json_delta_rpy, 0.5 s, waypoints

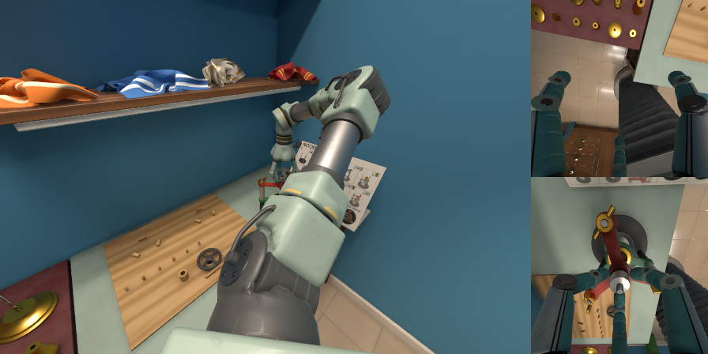R 33 -726 236, 0 0 -100, -32 95 0, 36, tips 0 -26 146, 22 13 146, -22 13 146. L 451 -29 325, 0 0 -100, 0 -100 0, 142, tips 0 82 147, 71 -41 147, -71 -41 147. Base. Head -84 32. Camera 33 -93 634, 9 -84 -53, -99 -10 0

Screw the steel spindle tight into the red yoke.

{"right": {"position": {"x": -0.2, "y": 0.0, "z": -0.4}, "rotation": {"roll": 0.2, "pitch": 0.0, "yaw": 71.4}, "thumb": {"thumb_x": 0.0, "thumb_y": 0.1, "thumb_z": 0.0}, "index": {"index_x": -0.3, "index_y": 0.0, "index_z": 0.0}, "middle": {"middle_x": 0.3, "middle_y": 0.0, "middle_z": -0.1}}, "left": {"position": {"x": -0.1, "y": 0.0, "z": 0.0}}, "base": {"forward": 0.1, "left": 0.0, "turn_left": 0.0}}
